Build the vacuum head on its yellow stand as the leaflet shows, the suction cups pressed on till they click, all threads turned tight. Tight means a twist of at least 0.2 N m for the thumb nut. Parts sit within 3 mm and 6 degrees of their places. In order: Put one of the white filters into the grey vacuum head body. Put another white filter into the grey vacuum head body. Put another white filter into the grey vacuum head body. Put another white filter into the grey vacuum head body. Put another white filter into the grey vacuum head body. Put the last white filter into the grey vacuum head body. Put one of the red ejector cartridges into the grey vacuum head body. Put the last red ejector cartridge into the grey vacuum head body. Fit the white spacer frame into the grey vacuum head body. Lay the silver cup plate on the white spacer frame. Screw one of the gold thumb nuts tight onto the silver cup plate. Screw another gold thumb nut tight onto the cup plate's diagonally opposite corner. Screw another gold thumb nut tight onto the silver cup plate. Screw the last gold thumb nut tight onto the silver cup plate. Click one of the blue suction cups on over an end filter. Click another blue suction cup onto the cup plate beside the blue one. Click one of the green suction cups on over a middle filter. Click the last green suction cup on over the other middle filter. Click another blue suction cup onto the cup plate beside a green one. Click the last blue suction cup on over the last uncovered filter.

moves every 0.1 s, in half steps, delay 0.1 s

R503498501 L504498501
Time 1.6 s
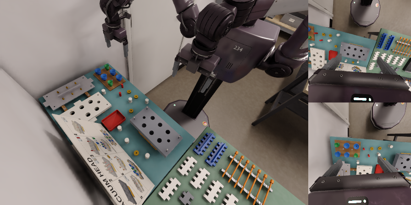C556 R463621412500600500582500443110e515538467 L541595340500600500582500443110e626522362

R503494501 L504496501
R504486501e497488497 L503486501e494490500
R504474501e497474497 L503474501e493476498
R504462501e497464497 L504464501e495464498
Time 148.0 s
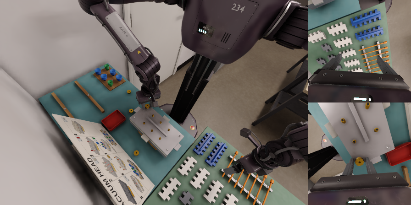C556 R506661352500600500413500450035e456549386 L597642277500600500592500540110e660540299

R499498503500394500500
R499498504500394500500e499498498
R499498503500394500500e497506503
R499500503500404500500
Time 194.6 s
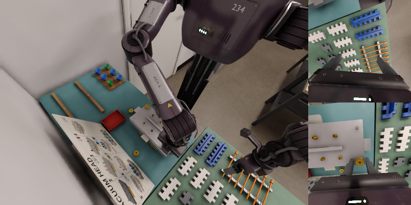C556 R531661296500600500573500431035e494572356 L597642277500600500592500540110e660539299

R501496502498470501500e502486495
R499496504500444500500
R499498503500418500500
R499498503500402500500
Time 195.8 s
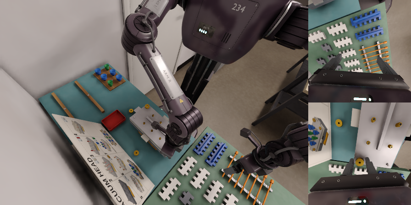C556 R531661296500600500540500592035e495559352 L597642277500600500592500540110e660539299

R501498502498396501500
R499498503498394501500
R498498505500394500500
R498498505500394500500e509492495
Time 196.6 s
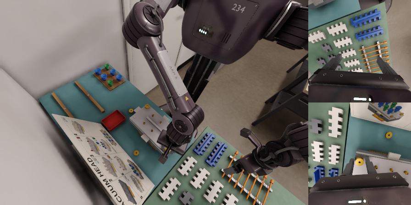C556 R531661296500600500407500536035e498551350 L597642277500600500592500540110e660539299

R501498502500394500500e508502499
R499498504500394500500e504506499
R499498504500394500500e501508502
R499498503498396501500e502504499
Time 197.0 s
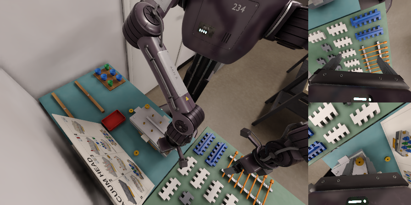C556 R531661296500600500410500457035e498551350 L598642277500600500592500540110e660539299

R499498503500396500500e508496499
R499498504500394500500e509498495
R501498504500394500500e504504501
R499498504500404500500
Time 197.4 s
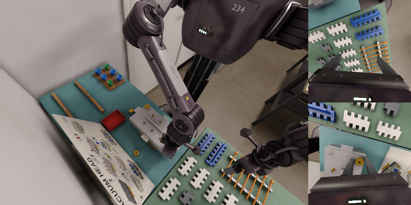C556 R532661296500600500468500405035e498551350 L597642277500600500592500540110e660539299

R497498503500442500500
R499498503
hold
R499498503500502500482
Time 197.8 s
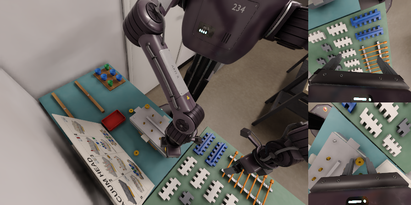C556 R532661296500600500503500400035e499549349 L597642277500600500592500540110e660539299

hold
hold
hold
hold
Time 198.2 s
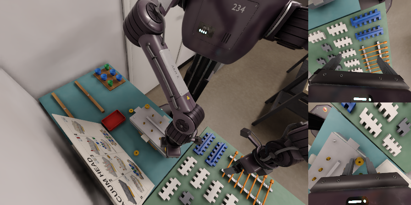C556 R531661296500600500503500400031e499549349 L597642277500600500592500540110e660539299

hold
R499500503500506500500
R499500503499528498492
R499500503499556498500
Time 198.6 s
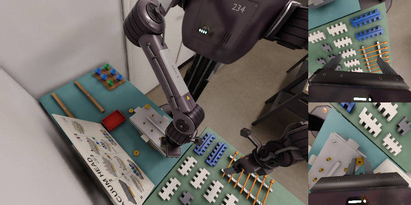C556 R531661296500600500498500400023e499549349 L597642277500600500592500540110e660539299

R499500503500582500500
R499500503500598500500
R499500503500604500500
R499500503500606500500
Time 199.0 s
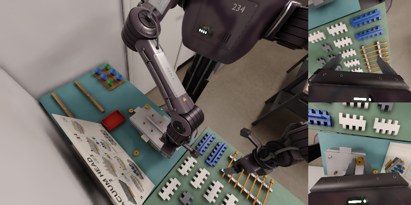C556 R531661296500600500431500428023e496556351 L597642277500600500592500540110e660539299

R499500503500606500500
R499500503500606500500
R499500503500606500500
R499500503498606501500
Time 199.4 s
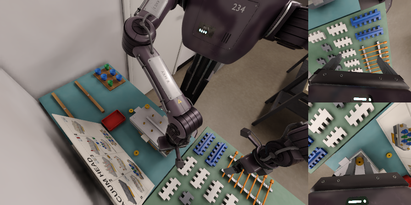C556 R532661296500600500401500490023e495561353 L597642277500600500592500540110e660539299

R499500503498608501500
R499500503500606500500
R499500503500606500500
R499500503500606500500e507512502
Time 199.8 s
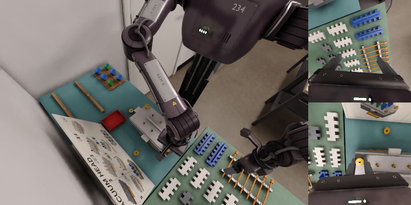C556 R532661296500600500424500565023e494568354 L597642277500600500592500540110e660539299

R499500503500606500500e504502501
R499500503500606500500e504502501
R499500503500606500500e506498498
R499500503500606500500e506498498
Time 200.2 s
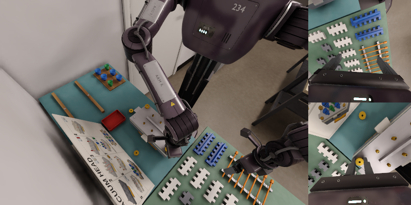C556 R532661296500600500495500600023e494570355 L598642277500600500592500540110e660539299

R499500503498606501500e504500499
R499500503498606501500e504502499
R499500503500604500500e504502501
R499500503500606500500e508500497
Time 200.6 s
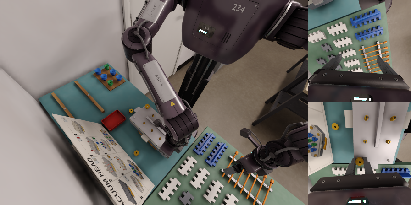C556 R532661296500600500569500572023e494569355 L597642277500600500592500540110e660539299

R499500503500606500500e504502501
R499500504500606500500e504500499
R499500504500606500500e504500499
R499500504500606500500e506500498
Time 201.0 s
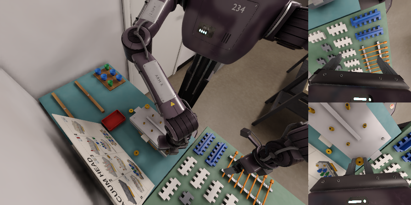C556 R532661296500600500600500500023e494570355 L597642277500600500592500540110e660539299

R499500504500606500500
R499500504500596500500
R499500504500558500500
hold
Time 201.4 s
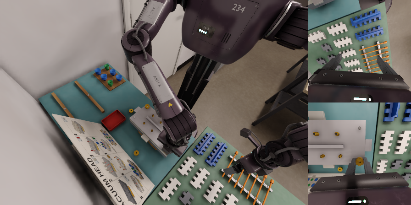C556 R531661296500600500573500432023e494572356 L597642277500600500592500540110e660539299

hold
R499500504500500500512
hold
hold
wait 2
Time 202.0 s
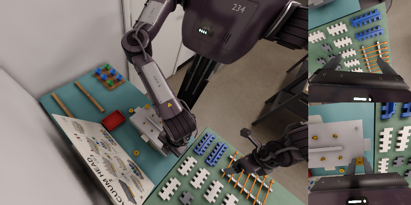C556 R531661296500600500573500431034e494572356 L597642277500600500592500540110e660539299

hold
hold
R501498502500482500500
R499498503500456500500
R499498503498430501500
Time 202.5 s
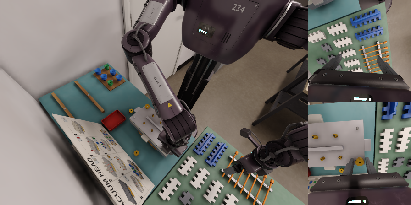C556 R532661296500600500576500435035e494572356 L597642277500600500592500540110e660539299

R499498503498408501500e501474491
R499496503500398500500
R501496504500396500500
R501498504500394500500
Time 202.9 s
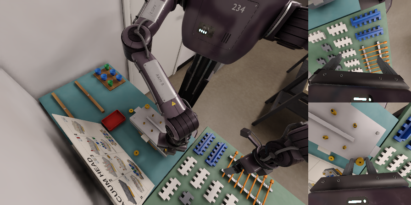C556 R531661296500600500600500494035e494567354 L597642277500600500592500540110e660539299

R499498503500394500500e510472488
R499498503500394500500
R499498504500394500500
R499498504500394500500
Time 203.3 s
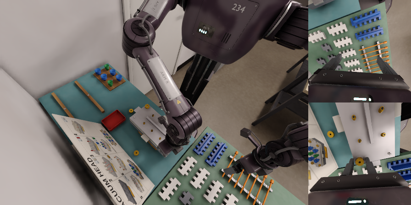C556 R532661296500600500566500575035e495560352 L597642277500600500592500540110e660539299

R499498503498394501500e516468486
R499498503498394501500
R499498503500396500500
R499498504500394500500
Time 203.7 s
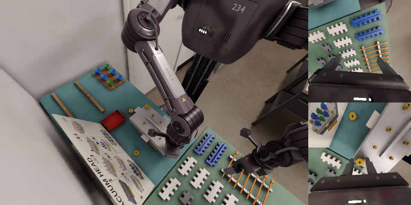C556 R531661295500600499501501600035e496555351 L597642277500600500592500540110e660539299

R499498504500394500500e512488493
R499498504500394500500e506502498
R499500504500394500500e504504501
R499498503500394500500e506506498
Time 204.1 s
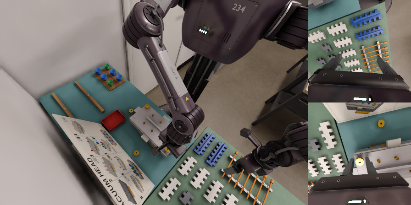C556 R532661296500600500428500570035e498551350 L598642277500600500592500540110e660539299

R501498502500394500500e506504500
R499498504500394500500e506502498
R499498504498394501500e502502499
R499498503498394501500e505502496
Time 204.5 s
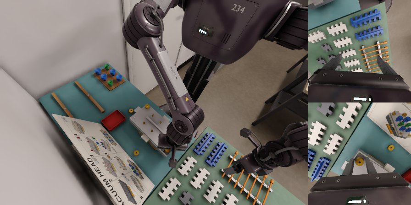C556 R532661296500600500400500496035e498551350 L597642277500600500592500540110e660539299

R499500503500394500500e506506498
R499498503500394500500e507502495
R499498504500396500500e504502499
R499498504500394500500e503502501
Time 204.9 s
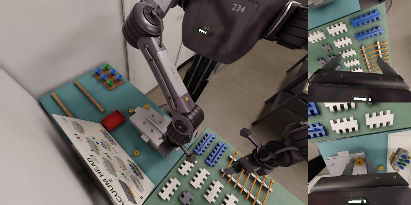C556 R531661296500600500434499425035e498551350 L597642277500600500592500540110e660539299

R499498504500394500500e506500498
R499498503500422500500
R499498503500466500500
hold
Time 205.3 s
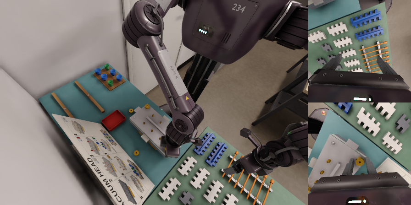C556 R531661296500600500500500400035e498550350 L597642277500600500592500540110e660539299

R499498504500500500482
hold
hold
hold
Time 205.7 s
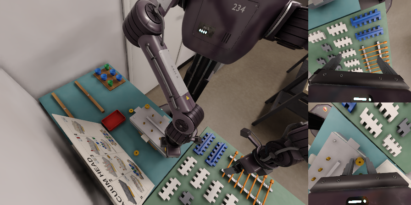C556 R531661296500600500503500400031e498550350 L597642277500600500592500540110e660539299

hold
R499498503500518500500
R499498503500544500492
R499498503500570500500
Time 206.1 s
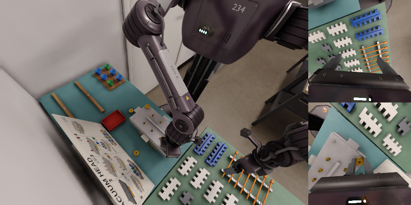C556 R531661296500600500498500400023e498550350 L597642277500600500592500540110e660539299

R499498503500592500500
R499500503499602498500
R499500503499606498500
R499500503500606500500
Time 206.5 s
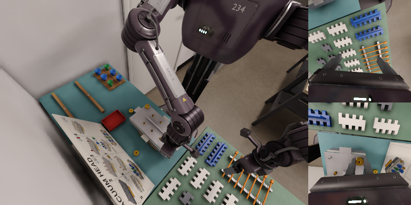C556 R531661296500600500438500421023e496556351 L597642277500600500592500540110e660539299

R499500503500606500500
R499500503499606498500
R499500503499606498500
R499500503500606500500
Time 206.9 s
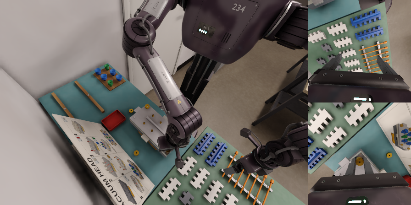C556 R532661296500600500400500491023e494563353 L598642277500600500592500540110e660539299

R499500503500606500500
R499500503500606500500
R499500503500604500500e504514505
R499500503500606500500e504504501
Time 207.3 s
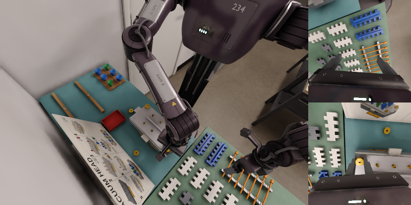C556 R532661296500600500424500565023e494569355 L597642277500600500592500540110e660539299

R499500503498606501500e504500499
R499500503498606501500e504500499
R499500503500606500500e508500497
R499500503500606500500e508500497
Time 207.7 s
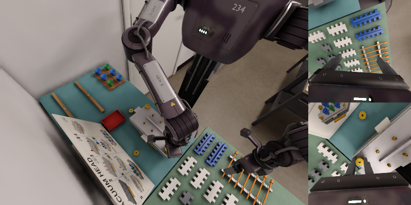C556 R532661296500600500495500600023e494569355 L598642277500600500592500540110e660539299

R499500503500604500500e504500501
R499500503500604500500e504502501
R499500503500606500500e504502501
R499500503500608500500e504502501
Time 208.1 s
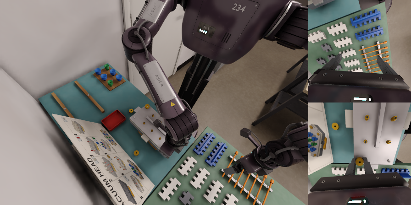C556 R532661296500600500568500573023e494570355 L597642277500600500592500540110e660539299

R499500504500608500500e504498499
R499500504500606500500e504500499
R499500504500604500500e506500498
R499500504500606500500
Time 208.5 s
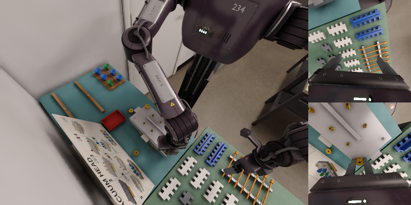C556 R532661296500600500600500491023e494570355 L597642277500600500592500540110e660539299

R499500504500606500500
R499500504500578500500
R499500504500534500500
hold
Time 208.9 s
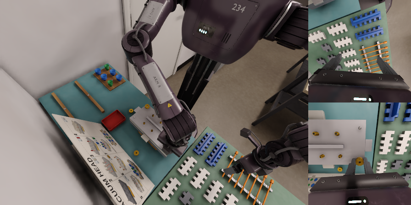C556 R531661296500600500575500434023e494573356 L597642277500600500592500540110e660539299

hold
R499500504500500500512
hold
hold
hold
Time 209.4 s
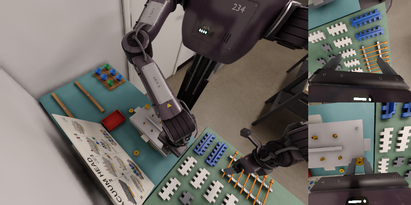C556 R531661296500600500573500431024e494573356 L597642277500600500592500540110e660539299

hold
hold
R501498502498492501500
R501498502498470501500
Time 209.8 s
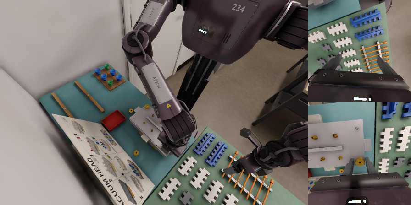C556 R531661296500600500573500432035e494573356 L597642277500600500592500540110e660539299

R499496503500444500500e505480490
R499498504500418500500
R499498504500402500500
R499498504500396500500
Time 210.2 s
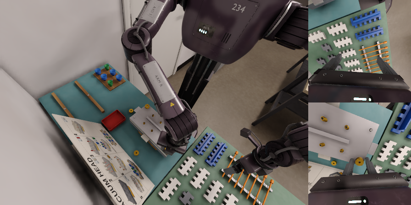C556 R532661296500600500597500475035e494570355 L597642277500600500592500540110e660539299

R501496502500394500500
R499498504500394500500e507470489
R499498503500394500500
R499498503500394500500
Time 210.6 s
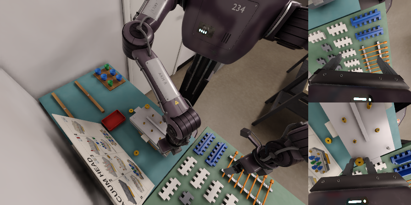C556 R532661296500600500585500552035e494565354 L597642277500600500592500540110e660539299

R499498503500394500500
R499498504500394500500e512470491
R499498504498394501500
R499498503498394501500
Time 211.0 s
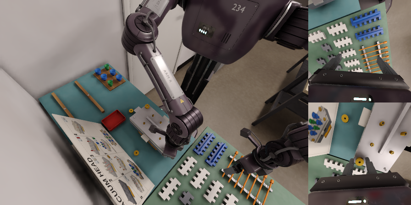C556 R532661296500600500521500598035e495558352 L597642277500600500592500540110e660539299

R499498503500394500500
R499498504500394500500
R499498504500396500500e510486498
R499496503500394500500e508494499
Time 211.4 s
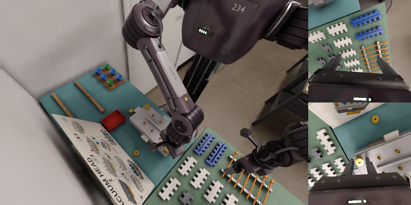C556 R531661296500600500443500582035e498552350 L597642277500600500592500540110e660539299

R499498503500394500500e508502497
R499498503498394501500e502506499
R501498504500394500500e504506501
R499498504500394500500e507502495
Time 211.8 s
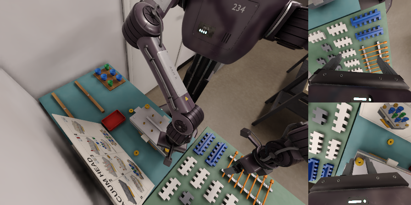C556 R531661296500600500401500516035e498551350 L597642277500600500592500540110e660539299

R499500504500394500500e506504498
R499498503500394500500e504504501
R499498503500394500500e506504498
R499498503500396500500e506500500
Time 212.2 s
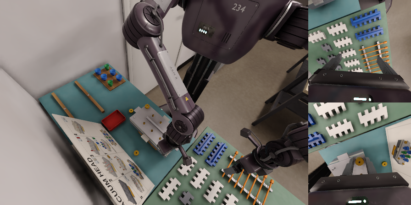C556 R531661296500600500420500440035e498551350 L597642277500600500592500540110e660539299

R499498504500394500500e504506499
R501498504500394500500e504504501
R499498504500404500500e504500501
R499498503500444500500
